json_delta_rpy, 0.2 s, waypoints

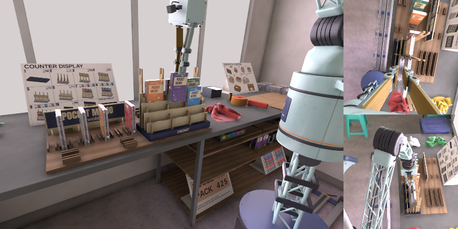R 569 330 284, 7 -4 -100, 87 -49 8, 15. Base. Camera 258 1009 354, 42 -84 -34, -89 -46 4

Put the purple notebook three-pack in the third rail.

{"arm": {"position": {"x": -0.1, "y": 0.6, "z": 0.7}, "rotation": {"roll": -0.4, "pitch": -0.1, "yaw": 0.1}, "grip": 0.07}}
